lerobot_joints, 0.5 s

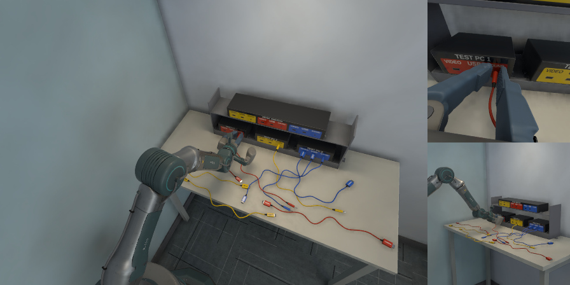R joints 10 47 99 -13 -36 -159, 826 -99 69, 94 -2 -34, -10 -97 -21, 15. Torso joints 26. Base. Camera 128 -377 945, 54 34 -77, 38 -91 -13
{"j1.pos": 9.6, "j2.pos": 46.7, "j3.pos": 98.7, "j4.pos": -13.4, "j5.pos": -36.3, "j6.pos": -159.1, "grip.pos": 16, "t1.pos": 26.0, "forward.pos": 0.0, "left.pos": 0.0, "turn_left.pos": 0.0}

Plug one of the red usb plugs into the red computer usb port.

{"j1.pos": 10.2, "j2.pos": 38.4, "j3.pos": 104.9, "j4.pos": -15.2, "j5.pos": -34.3, "j6.pos": -157.6, "grip.pos": 16, "t1.pos": 26.1, "forward.pos": -0.1, "left.pos": 0.0, "turn_left.pos": 0.0}
